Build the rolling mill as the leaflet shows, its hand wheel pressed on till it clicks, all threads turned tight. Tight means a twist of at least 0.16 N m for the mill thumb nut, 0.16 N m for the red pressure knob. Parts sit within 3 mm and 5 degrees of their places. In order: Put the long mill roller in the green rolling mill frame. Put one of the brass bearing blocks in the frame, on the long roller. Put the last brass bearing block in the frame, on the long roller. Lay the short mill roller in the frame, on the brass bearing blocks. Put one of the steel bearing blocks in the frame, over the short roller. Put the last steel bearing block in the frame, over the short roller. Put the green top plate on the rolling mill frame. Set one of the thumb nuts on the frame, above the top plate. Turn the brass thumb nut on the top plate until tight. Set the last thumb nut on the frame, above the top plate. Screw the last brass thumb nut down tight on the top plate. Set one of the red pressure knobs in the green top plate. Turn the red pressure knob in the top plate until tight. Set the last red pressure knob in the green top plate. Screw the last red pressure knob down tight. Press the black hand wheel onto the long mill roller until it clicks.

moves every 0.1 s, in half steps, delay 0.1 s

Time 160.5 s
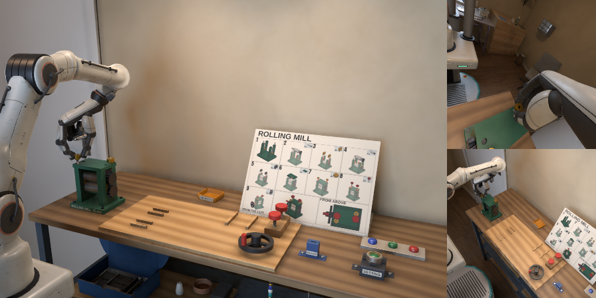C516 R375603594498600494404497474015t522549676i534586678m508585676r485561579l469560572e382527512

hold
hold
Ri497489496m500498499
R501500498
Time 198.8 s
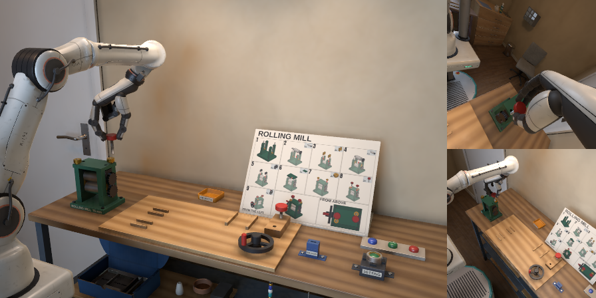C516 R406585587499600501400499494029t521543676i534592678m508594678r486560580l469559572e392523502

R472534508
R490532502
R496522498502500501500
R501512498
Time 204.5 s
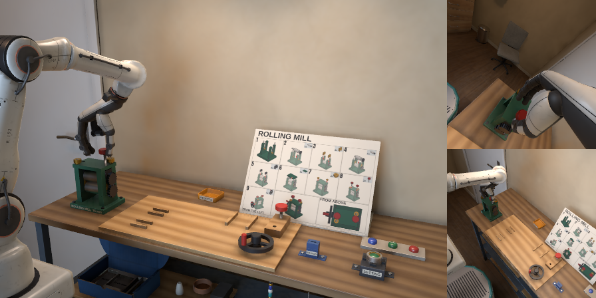C516 R394598586500600502405500532052t518526678i534599678m508598678r486557593l470556584e383516488

R461500530499492502500t502509499
R478500550499492502500t498512499
R507500554500492500500t492512498
R533500547503492499500
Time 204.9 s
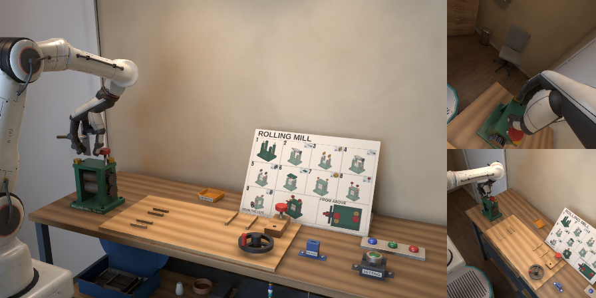C516 R387598592500600500404500528039t533538676i534599678m508598678r486557593l470556584e382517492

R551502522503490499500t486495500
R556504494502490501500t490488502
R545504466500492500500t495485503
R525502448500494500500t500486502
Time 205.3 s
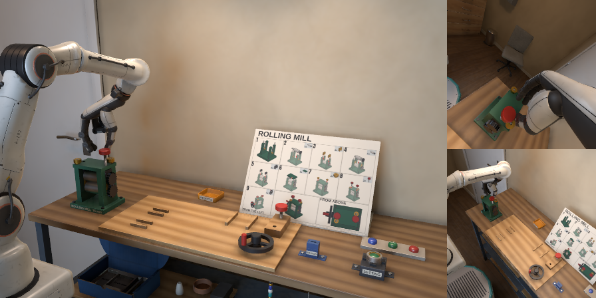C516 R396598595500600501402500522037t515540675i534599678m508598678r486557593l470556584e386521499

R496498445500494500500t504492501
R472498453500494500500t506497501
R457498475498494499500t506501501
R450500498497494501500t506506500
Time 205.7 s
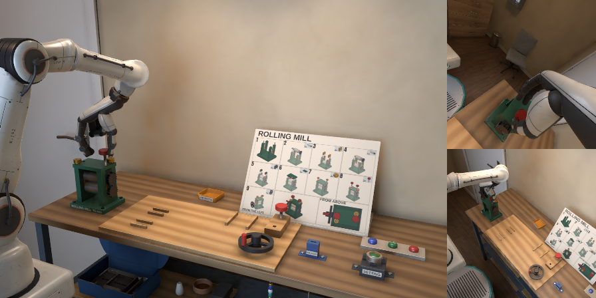C516 R394598585500600502401500517053t517524677i534599678m508598678r486557593l470556584e384518492

R455500525497492501500t504510499
R470500543500492500500t499514499
R496500554500492500500t493515498
R524500552502490501500t488507499
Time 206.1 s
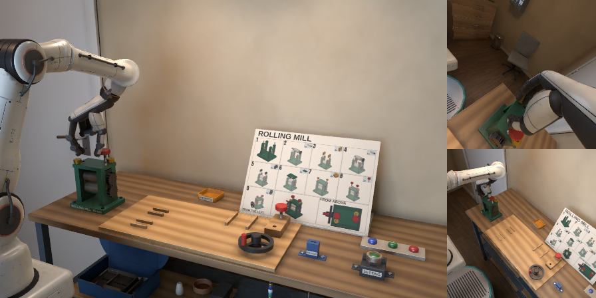C516 R387598589500600500401500513041t535537676i534599678m508598678r486557593l470556584e383518494

R547502531502490501500t485497500
R558504504500492500500t489490501
R551504473500492500500t494485503
R531502453500492500500t499485503
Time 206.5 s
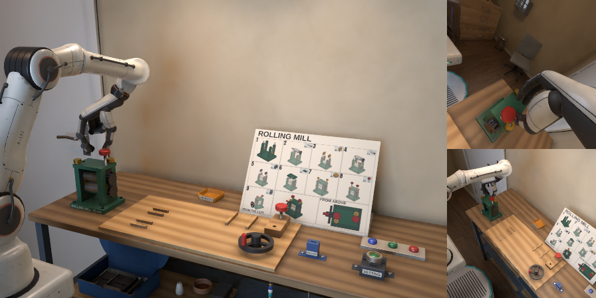C516 R395598594500600500400500507034t515543674i534599678m508598678r486557593l470556584e387523503

R505498444501494498500t504489502
R480498448500494500500t507495501
R460498468500494500500t507500500
R449500491498494499500t507505500
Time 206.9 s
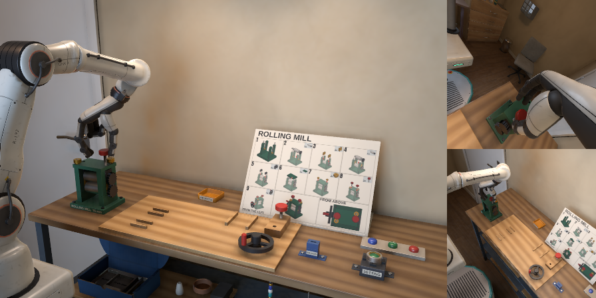C516 R395599584500600502400500502053t517525677i534599678m508598678r486557593l470556584e386519496

R453498520497492501500t504509500
R465498541499492502500t500512499
R488500552500492500500t493513499
R514502553502490501500t489507499
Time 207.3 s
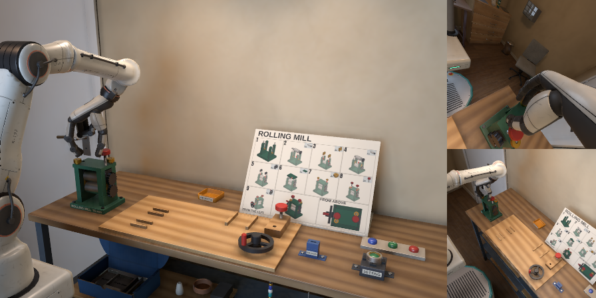C516 R387598587500600500400500498041t536536676i534599678m508598678r486557593l470556584e383519497

R542502538502490501500t486497500
R557504512500492500500t488489501
R553504481501492498500t492484503
R542502458501494498500t498482503
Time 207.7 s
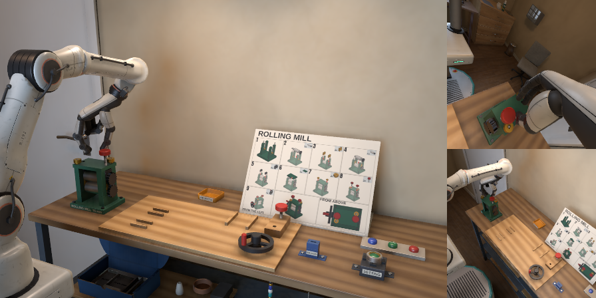C516 R394598594500600500400500492033t515544674i534599678m508598678r486557593l470556584e387525506

R513500444500496500500t504488502
R486498447t507494501
R464498465t507500501
R451498487t506505500
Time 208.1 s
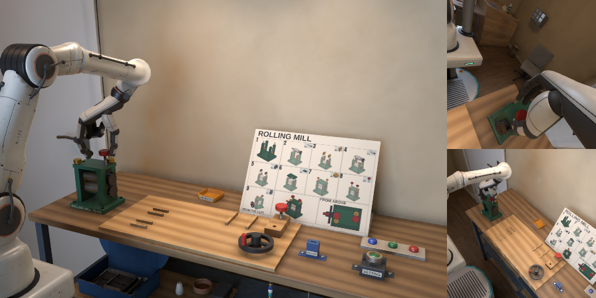C516 R396599583500600501401500489053t517524677i534599678m508598678r486557593l470556584e387521499

R450500516t504509500
R461500539t500513499
R485500555t493514498
R510500558t489509499
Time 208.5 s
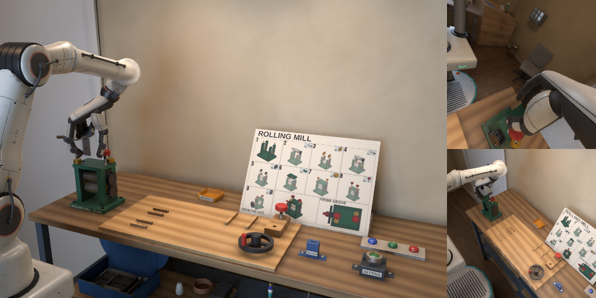C516 R387599586500600499400500491044t537534677i534599678m508598678r486557593l470556584e384520499

R536500546t480501500
R553508523t478490502
R557510492t480481503
R550504466t484470506
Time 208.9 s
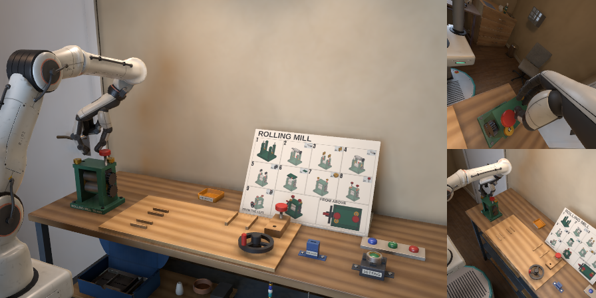C516 R392598593499600500401499490017t521560670i534599678m508598678r486557593l470556584e387525506

R528506447t494463507
R508508442t497458508
R486512455t507455509
R472514471t517457509
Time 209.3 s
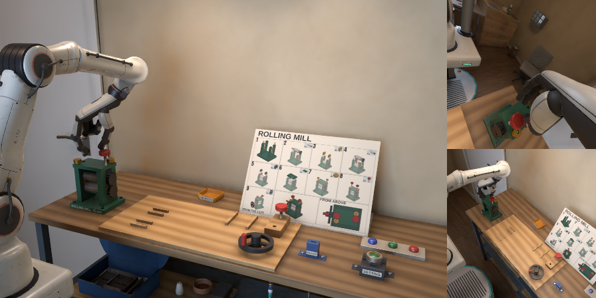C516 R393597585499600503401500487028t491550668i534599678m508598678r486557593l470556584e386521499

R482514482t527461509
Rt534470508
Rt540476508
Rt543479507
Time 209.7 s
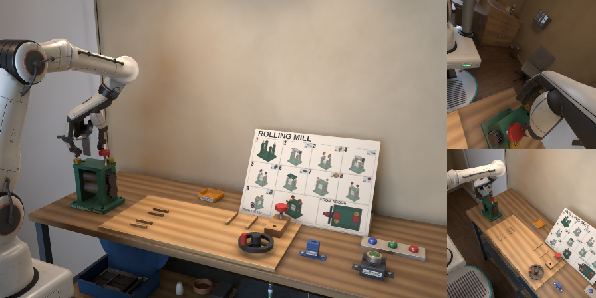C516 R388597583501600504401501485047t489530671i534599678m508598678r486557593l470556584e383519495

R515516492t544482506
R503518508t545484506
R491518527t546486505
R503520539t543490504
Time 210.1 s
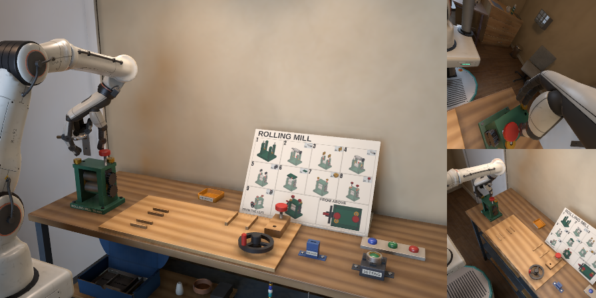C516 R386596586501600504401502484051t501526675i534599678m508598678r486557593l470556584e383519497

R524520543t539495501
R549520528t532495500
R565520507t524492500
R567518477t518484502
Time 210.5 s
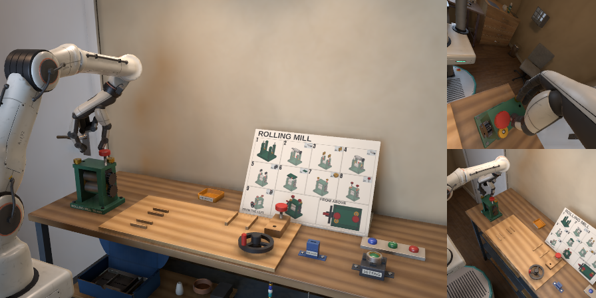C516 R390597595501600501401501487035t528543674i534599678m508598678r486557593l470556584e386524506

R560516453t516474504
R546516455t519465506
Rt524458507
Rt529453507
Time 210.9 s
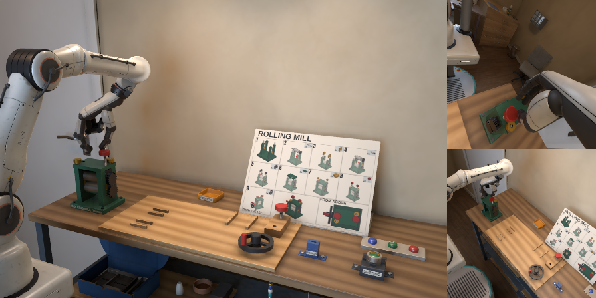C516 R394597591499600503401499487022t513556671i534599678m508598678r486557593l470556584e388524504

R532516480t531450506
Rt532447505
Rt533446504
R508518493t513482499
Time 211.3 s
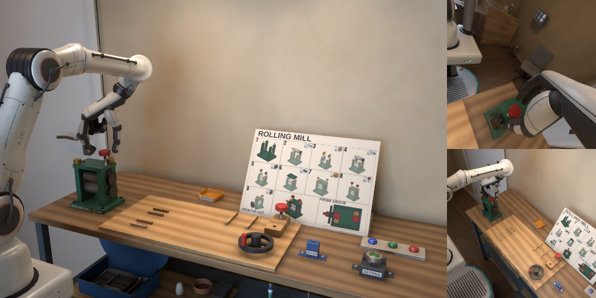C516 R399598589501600501401501488066t537511678i534599678m508598678r486557593l470556584e388523504

R483496507500502500500t484521500
R472492511500500500500t479531500r500500501
R466490510502498501500t485527499
R465492512t493513499
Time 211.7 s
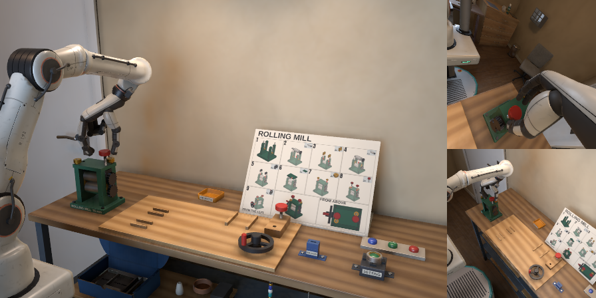C516 R395598590500600501401500488056t526522678i534599678m508598678r486557594l470556584e388524504

R464490509503498504500t495516498
R468490507t494522498
R478482500501498503500t499526497
R490476497t504521497
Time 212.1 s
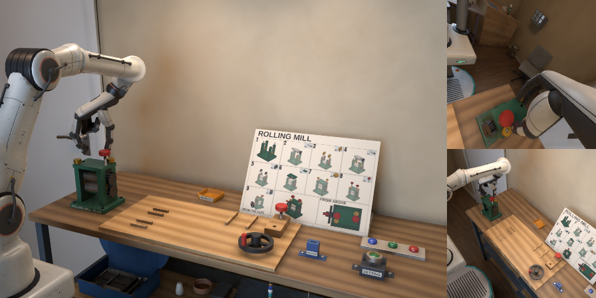C516 R390596593499600502401499486047t516530677i534599678m508598678r486557594l470556584e386524505

R501476498t503507499
R503482499t502495501
R501490498t502491502
hold
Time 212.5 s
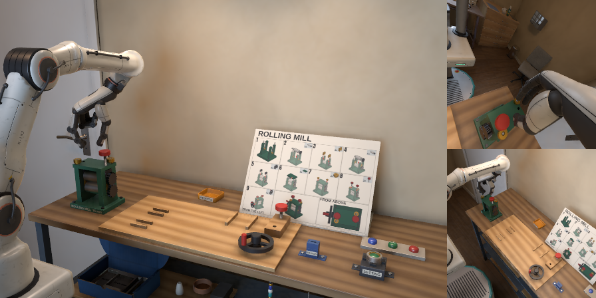C516 R389592593499600502401499486037t521540675i534599678m508598678r486557594l470556584e386523504

R502498496
hold
Rt500499500
R499498497
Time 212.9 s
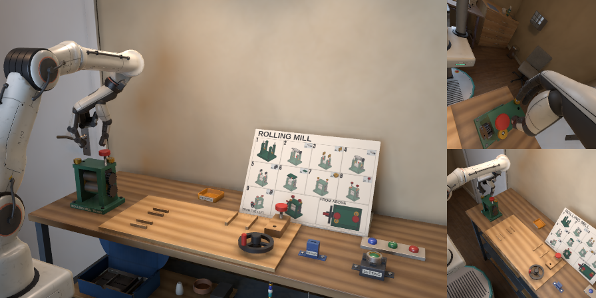C516 R389592593499600502401499486043t521535676i534599678m508598678r486557594l470556584e386523504

R502498496t500496500i500503500m500503500
R510498494t500496500m500504500
R522500491498502499500
R532502489
R537504487498504499500
